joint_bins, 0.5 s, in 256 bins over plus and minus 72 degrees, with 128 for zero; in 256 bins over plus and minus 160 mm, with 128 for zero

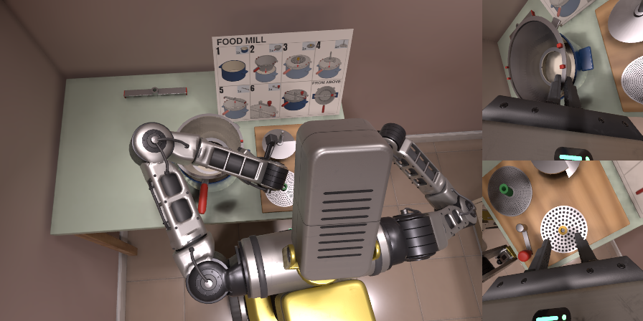R joints 8 51 -9 133 -110 95 -21, 337 -218 87, 15 34 -93, 91 -41 0, 46. L joints 108 18 -110 133 -109 99 70, 357 105 158, 53 31 -79, -52 -62 -59, 8. Torso joints 473. Base. Camera 3 175 1149, 34 -8 -94, -19 -98 1

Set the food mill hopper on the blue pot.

125 120 115 121 112 120 124 108 129 121 119 125 127 124 137 0 127 128 128 128
